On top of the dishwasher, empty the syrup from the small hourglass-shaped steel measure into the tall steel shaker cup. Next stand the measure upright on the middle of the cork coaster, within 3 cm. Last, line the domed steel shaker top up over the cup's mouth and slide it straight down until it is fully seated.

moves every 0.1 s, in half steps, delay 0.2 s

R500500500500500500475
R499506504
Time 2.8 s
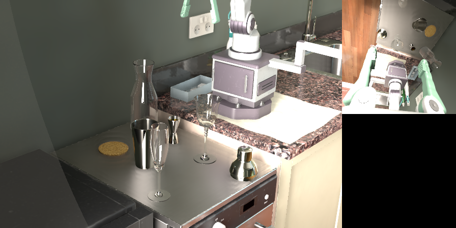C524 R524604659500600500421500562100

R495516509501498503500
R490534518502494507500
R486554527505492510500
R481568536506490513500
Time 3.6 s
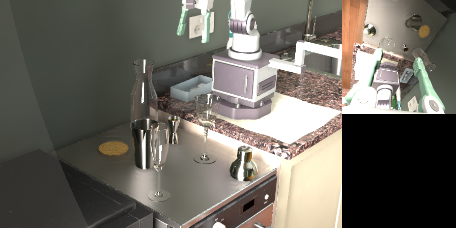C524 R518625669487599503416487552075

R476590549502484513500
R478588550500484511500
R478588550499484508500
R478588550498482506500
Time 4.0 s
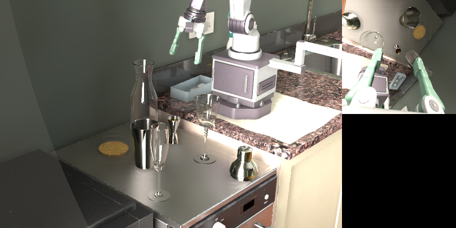C524 R513645680478597502412479541075

R478588550496482501500
R483588549491482495500
R487588549487484489500
R490590547484484486500
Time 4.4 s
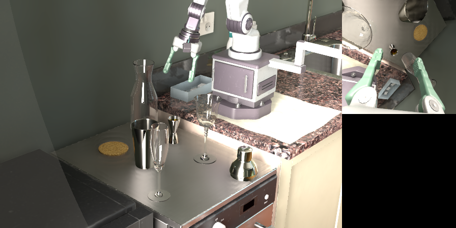C524 R508665692478597496407480530075

R492590548481484487500
R494586549479484488500
R495582549474486489500
R501570547471488492500
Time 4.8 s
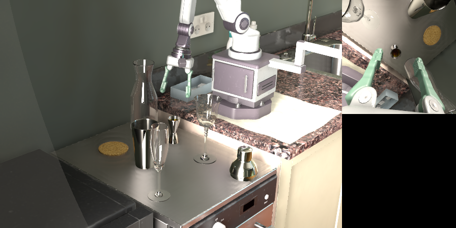C524 R507685703489597480402493520075

R504554544472492496500
R503538529478498501500
R499530508
R499518497
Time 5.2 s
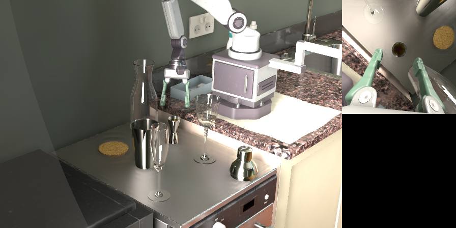C524 R508698712495592460401500515075

hold
hold
R500500500500500500500
hold
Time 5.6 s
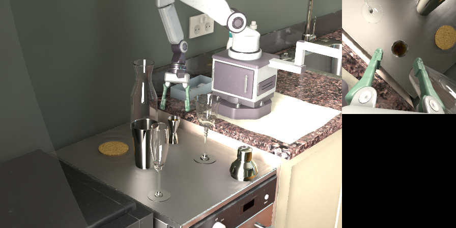C524 R507700711494591460401500515075

R501504498
R499512496
R498522493
R498540489
R497556484
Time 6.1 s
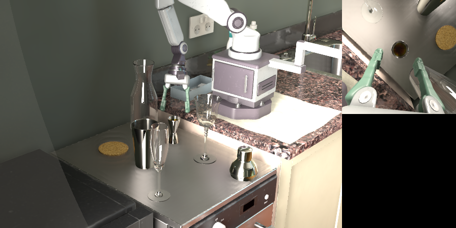C524 R507703710494591460401500515075

R498558482
R498550482
R495540483
R496534486500500500475
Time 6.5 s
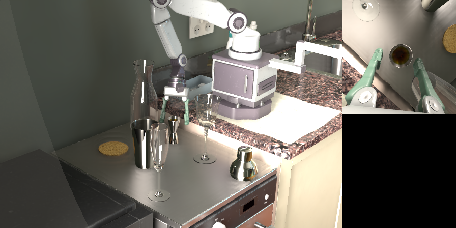C524 R507715707494591460401500515075

R498526489
R499518491
hold
R501502498
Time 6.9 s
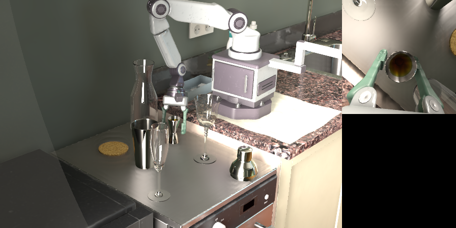C524 R506720704494591460401500515050

R500500500500500500460
R500500500500500500460
R500500500500500500460
hold
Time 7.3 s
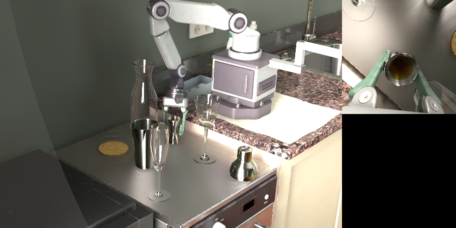C524 R506721704494591460401500515022

hold
hold
hold
hold
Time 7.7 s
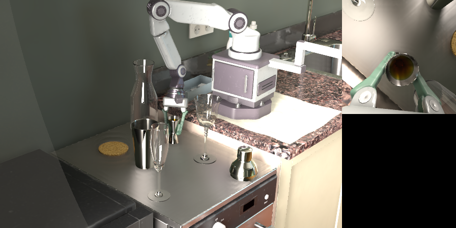C524 R506721704494591460401500515020

hold
hold
R500490500
R500480500
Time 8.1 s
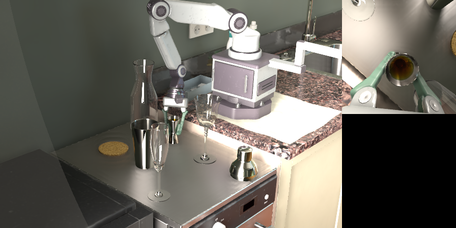C524 R506721704494591460401500515020

R498466495500506500500
R494454487500514500500
R489446477500522500500
R484444467500528500500
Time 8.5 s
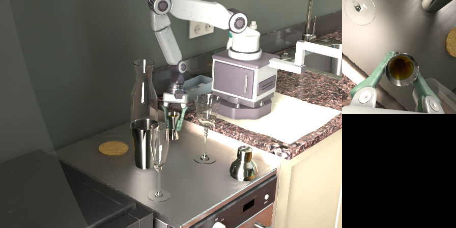C524 R506715703493591460402500518020

R482446462500534500500
R480448459500536500500
R478450459497536501500
R475450455499534502500
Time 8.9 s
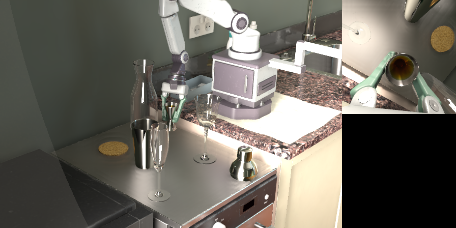C524 R502702695483592464410500543020

R467448450504532501500
R460444444506528500500
R458448445509516499500
R456456449513506498500
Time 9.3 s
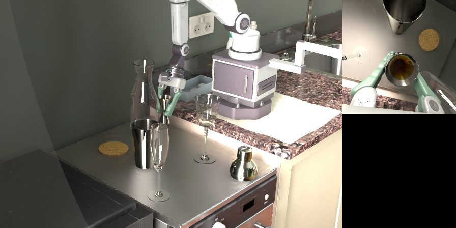C524 R496692685475592470421499561020

R459466454513498498500
R467476461510494497500
R476486472507494498500
R484494484
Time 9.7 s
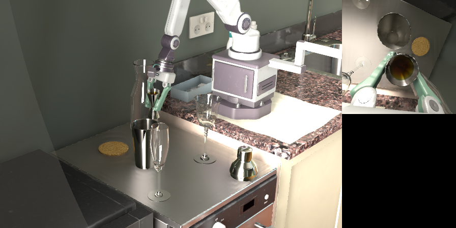C524 R486683674476595480423494563020

R492498493502498501500
hold
hold
hold
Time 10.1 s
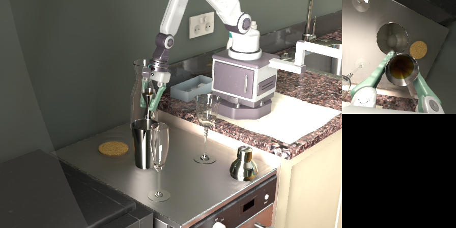C524 R484682671476595481422493562020

hold
hold
hold
hold
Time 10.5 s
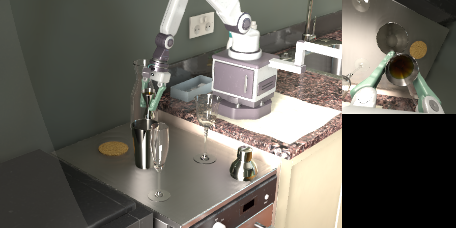C524 R484682671476595481422493562020

hold
R499498502505496498500
R499498504513494498500
R495498507522490499500
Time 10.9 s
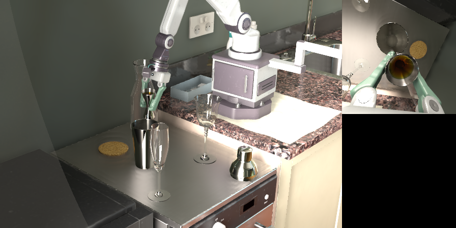C524 R484682671477596482421493561020

R492498510530486498500
R490502509534486499500
R491504507534486501500
R491506507534484501500
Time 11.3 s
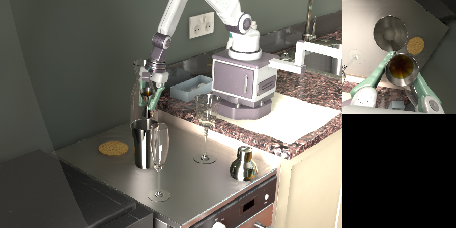C524 R483682673479598498416484552020

R491508507534484501500
R493510508534486501500
R493508508535486502500
R492506506535484504500
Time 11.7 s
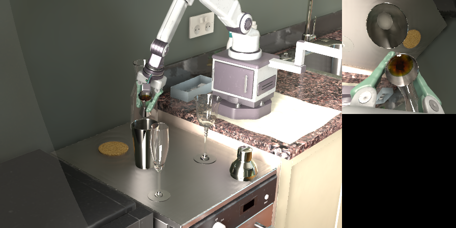C524 R481684675478595520411471536020

R490506505534486506500
R490504503534486506500
R493502502534484506500
R491500501533484507500
